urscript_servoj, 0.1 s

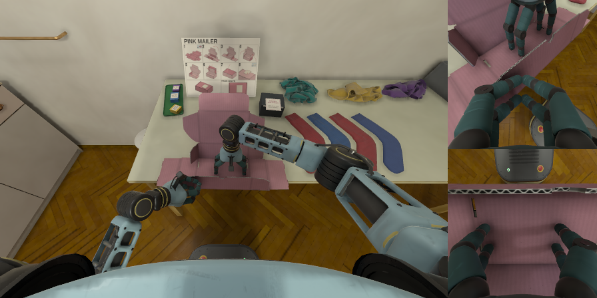R joints 58 15 -78 79 66 -89 -28, 444 -26 797, -11 1 -99, 2 100 0, 100, tips 19 -58 131, 19 58 131, -19 58 131, -19 -58 131. L joints -33 13 -7 135 34 -61 53, 352 107 825, 50 -53 -68, -73 -69 0, 0, tips 18 6 130, 19 -8 129, -19 -8 130, -19 5 130. Torso joints 700. Base. Head 0 54. Camera 120 0 1390, 58 0 -81, 0 -100 0
servoj([1.0166, 0.2654, -1.3696, 1.3722, 1.1433, -1.5545, -0.4818]) # right
rq_move(26) # right
set_thumb([0.019, -0.058, 0.131]) # right
set_index([0.019, 0.058, 0.131]) # right
set_middle([-0.019, 0.058, 0.131]) # right
set_ring([-0.019, -0.058, 0.131]) # right
servoj([-0.5779, 0.2296, -0.1194, 2.3583, 0.5888, -1.0662, 0.9267]) # left
rq_move(255) # left
set_thumb([0.018, 0.006, 0.130]) # left
set_index([0.019, -0.008, 0.129]) # left
set_middle([-0.019, -0.008, 0.130]) # left
set_ring([-0.019, 0.005, 0.130]) # left
set_torso([0.700])
set_base([0.000, 0.000, 0.0000])
set_head([-0.0016, 0.9499])

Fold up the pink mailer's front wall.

servoj([1.0067, 0.2508, -1.3753, 1.3297, 1.1520, -1.5493, -0.5039]) # right
rq_move(27) # right
set_middle([-0.019, 0.052, 0.133]) # right
set_ring([-0.019, -0.053, 0.133]) # right
servoj([-0.7736, 0.3658, 0.0097, 2.2887, 1.0514, -0.7336, 0.5913]) # left
rq_move(254) # left
set_thumb([0.018, 0.000, 0.127]) # left
set_index([0.019, 0.001, 0.125]) # left
set_middle([-0.019, 0.002, 0.125]) # left
set_ring([-0.019, -0.006, 0.125]) # left
set_torso([0.699])
